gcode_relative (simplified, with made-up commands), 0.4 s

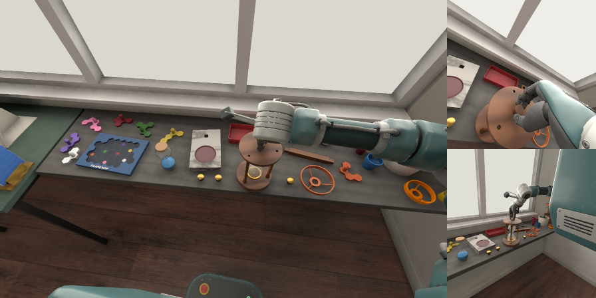R 508 -39 206, 1 1 -100, 98 -18 0, 17, tips 15 30 125, 24 62 126, 6 62 126, -10 40 60, -21 40 55. Base. Camera 127 10 665, 59 11 -80, 18 -98 0

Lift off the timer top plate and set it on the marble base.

G91 G1 X5.3 Y23.4 Z23.5 A0.0 B0.0 C0.0 S1.6
M100 (thumb) 0.0 1.6 -1.2
M100 (index) -0.1 -1.3 -0.6
M100 (middle) 0.2 -1.3 -0.8
M100 (ring) 0.0 0.5 -1.3
M100 (little) -0.4 1.2 -2.4
